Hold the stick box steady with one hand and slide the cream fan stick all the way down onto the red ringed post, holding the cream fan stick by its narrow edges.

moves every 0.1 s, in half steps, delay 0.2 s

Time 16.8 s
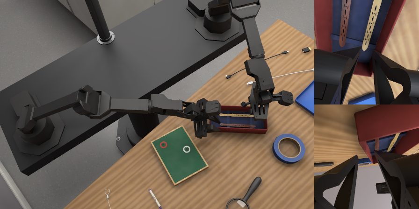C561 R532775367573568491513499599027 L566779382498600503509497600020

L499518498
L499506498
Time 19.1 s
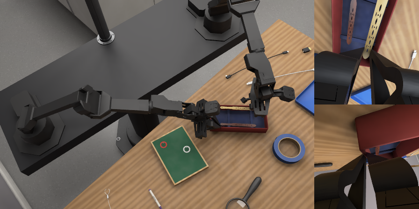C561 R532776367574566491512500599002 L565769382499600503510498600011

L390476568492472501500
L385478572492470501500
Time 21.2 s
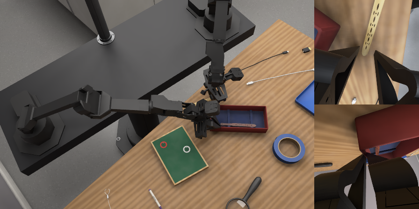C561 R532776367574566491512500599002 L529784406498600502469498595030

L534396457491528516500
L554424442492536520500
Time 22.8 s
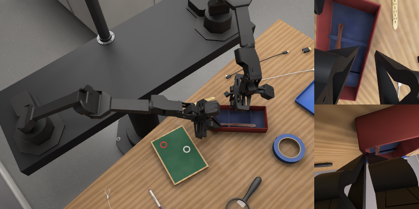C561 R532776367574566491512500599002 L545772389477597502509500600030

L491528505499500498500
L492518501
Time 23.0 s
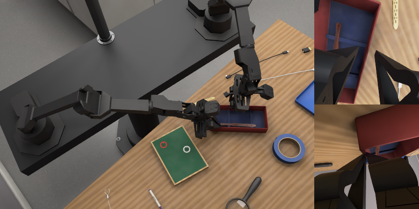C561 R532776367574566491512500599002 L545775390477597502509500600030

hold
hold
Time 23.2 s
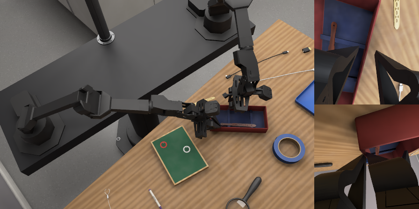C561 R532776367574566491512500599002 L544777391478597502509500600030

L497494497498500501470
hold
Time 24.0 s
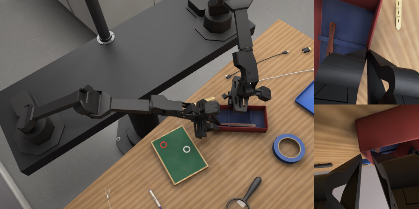C561 R532777367573567491512499599021 L544779391478597502509500600002

R506468504
R504428507499498490500
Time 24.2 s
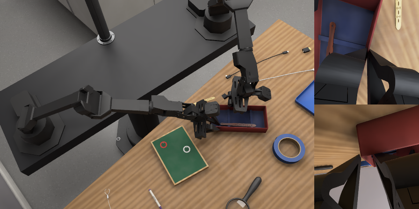C561 R532778368573568491513499599021 L544779391478597502509500600002

R497386511498498488500
R486360521497494492500
R472354537497486499500
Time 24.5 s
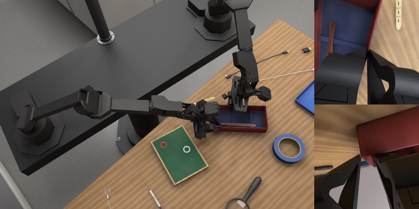C561 R532779368573568492513499599021 L544779391478597502509500600002

R455380568497478509500
R439416594496470520500
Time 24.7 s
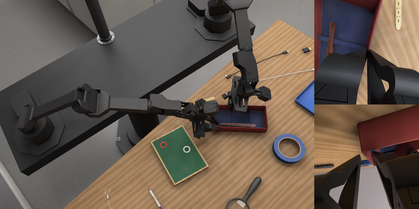C561 R530776368572569491512499599021 L544779391477597502509500600002

R430444618496466525500
R426460632498462526500
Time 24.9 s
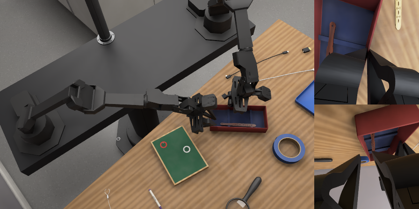C561 R527768370570571494508501600021 L544779391477597502509500600002

R427468630500462525500
R434474617501464523500
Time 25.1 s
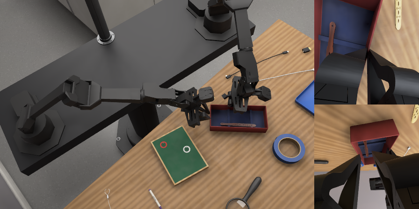C561 R521767377564577498499503600021 L544779391477597502509500600002

R447494589500470519500
R463514565501476515500
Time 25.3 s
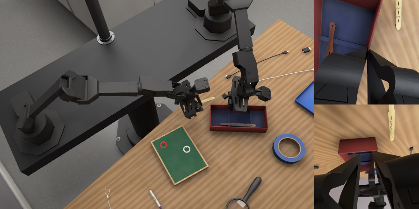C561 R516768385558581502491503600021 L544779391477597502509500600002

R479528539501484508500
R492540520
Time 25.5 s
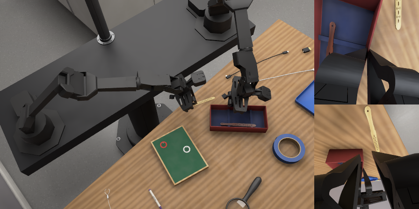C561 R509771396548587509479502598021 L544779391477597502509500600002

R499544509
R504532507
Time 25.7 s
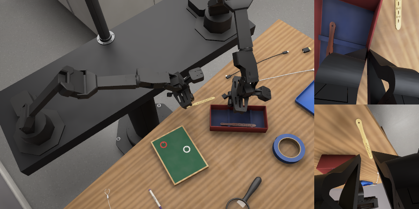C561 R507773399545589511474501597021 L544779391477597502509500600002

R506512506
hold
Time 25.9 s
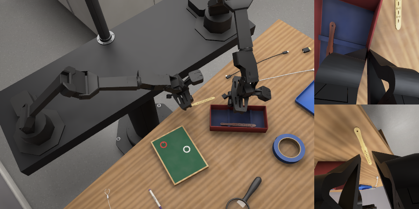C561 R506779400543590511473501596021 L544779391477597502509500600002

hold
hold
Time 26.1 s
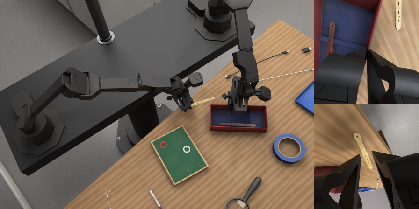C561 R506782400543590511473501596021 L544779391477597502509500600002

R504492494
R504500486503500495500
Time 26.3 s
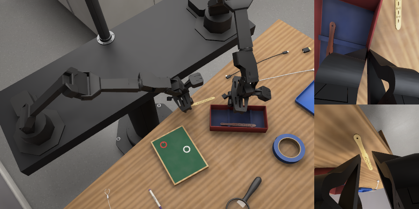C561 R506782400543590511473501596021 L544779391477597502509500600002

R503508482
R506512481
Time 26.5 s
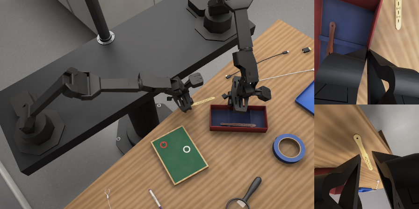C561 R506783400543590512473501596021 L544779391477597502509500600002

R507506483
hold
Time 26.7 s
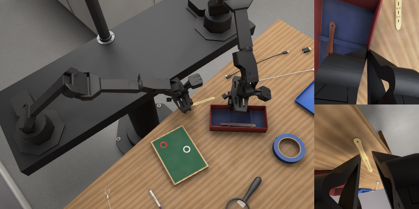C561 R505784400543589512472500596021 L544779391477597502509500600002

R506494494
hold
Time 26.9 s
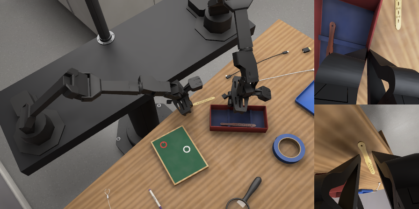C561 R505786399543589512473500596022 L544779391477597502509500600002

R506494494499500498479
hold
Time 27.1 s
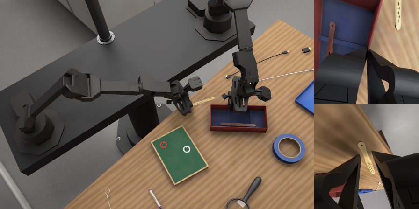C561 R505786398543589513473500596022 L544779391477597502509500600002

hold
R509494482499502496500
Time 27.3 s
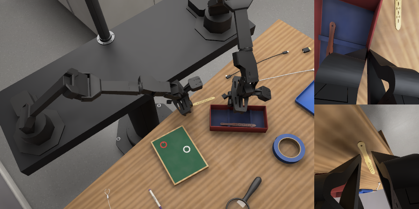C561 R505786400543589513472499596008 L544779391477597502509500600002

R506488481
R506454479500502494500
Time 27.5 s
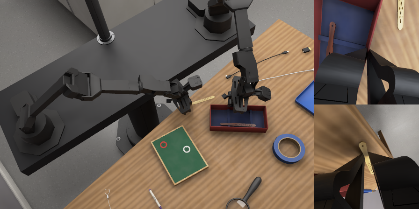C561 R505786400543589513472499596008 L544779391477597502509500600002

R501418478500504494500
R494390477500508494500
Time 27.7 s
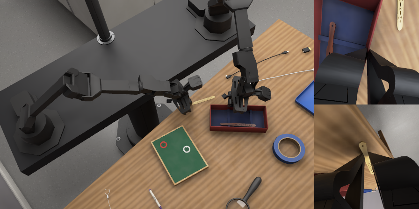C561 R505786400544589513472500596008 L544779391477597502509500600002

R494366477502512493500
R487364462502526493500
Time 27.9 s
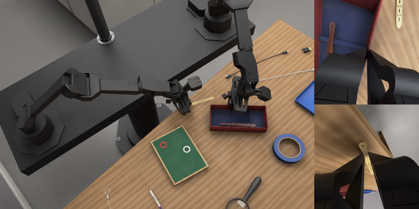C561 R504785398542590512473500596008 L544779391477597502509500600002

R476378441501542496500
R464400404501558496500
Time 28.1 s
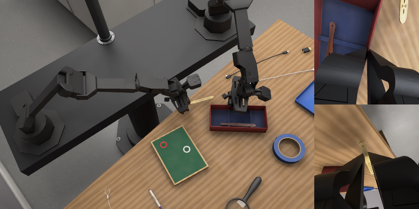C561 R503778397542590511476499597008 L544779391477597502509500600002

R453420379500568494500
R446438362497572492500
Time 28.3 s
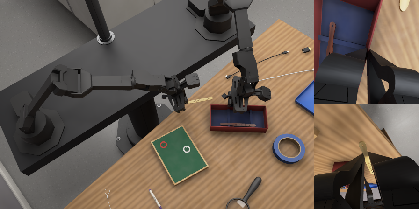C561 R501773395542590508484499599008 L544779391477597502509500600002

R442450357497574491500
R444454363496570489500
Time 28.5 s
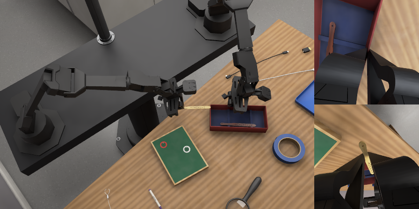C561 R496769384542591499507498600008 L544779391477597502509500600002

R448456374496564487500
R456458386496556487500
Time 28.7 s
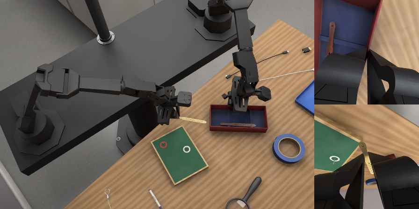C561 R491769373540591489528499596008 L544779391477597502509500600002

R462464399496548487500
R471482419496538489500
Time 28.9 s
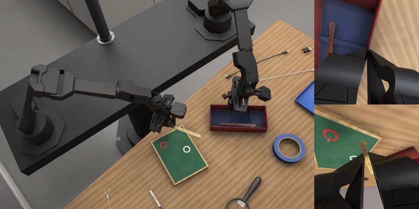C561 R487768364539590481545500590008 L544779391477597502509500600002

R477500438497526491500
R489506460497516492500
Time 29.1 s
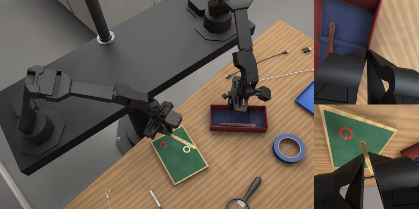C561 R484768358537590476554500584008 L544779391477597502509500600002

R496502476
hold
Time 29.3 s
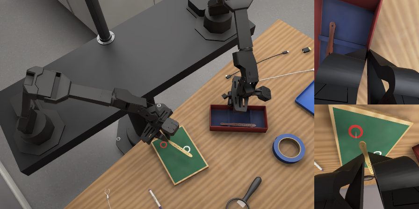C561 R481771352535589472562500579008 L544779391477597502509500600002

R504492492
hold
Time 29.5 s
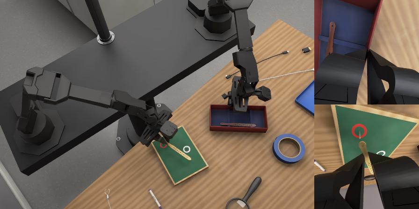C561 R480772350536589471563500577008 L544779391477597502509500600002

hold
R506496492
R506502492
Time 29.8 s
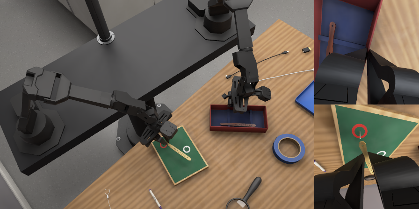C561 R480772350536589471563500577008 L544779391477597502509500600002

R505508490
R504508488
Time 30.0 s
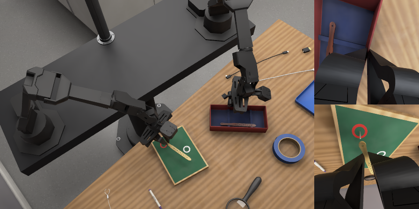C561 R481772350536589471563500578008 L544779391477597502509500600002

R503504489
hold
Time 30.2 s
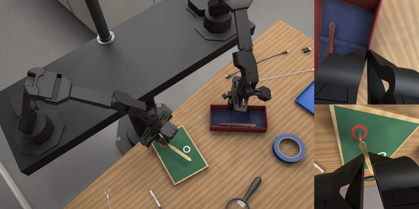C561 R481774350536589471563500578008 L544779391477597502509500600002

R501494491
hold
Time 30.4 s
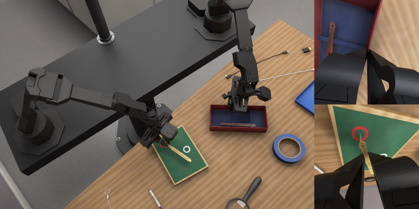C561 R481775350536589471563500578008 L544779391477597502509500600002

hold
hold
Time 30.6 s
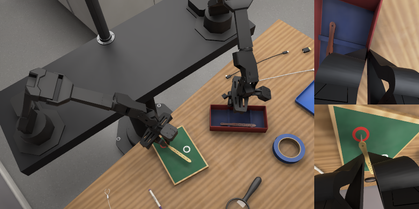C561 R481776350536589471563500578008 L544779391477597502509500600002

R504492494
R504494494
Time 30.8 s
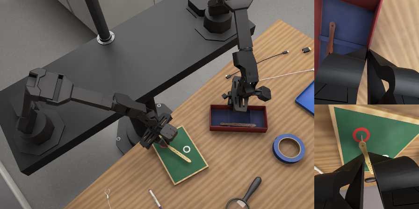C561 R480776350536589471563500578008 L544779391477597502509500600002

R504496494
R504496492
hold
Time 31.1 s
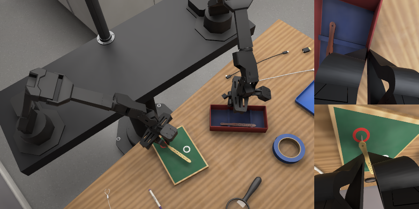C561 R480776350536589471563500577008 L544779391477597502509500600002

hold
hold
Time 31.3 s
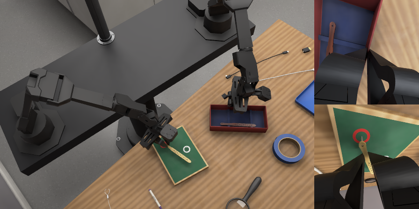C561 R480777350536589471563500578008 L544779391477597502509500600002

hold
R504492494
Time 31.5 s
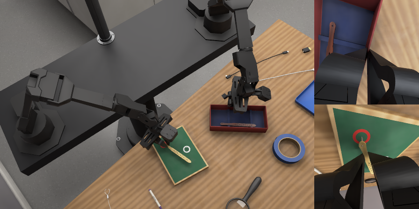C561 R480777350536589471563500578008 L544779391477597502509500600002

R504498494
R504502494
R505506496
R505508496
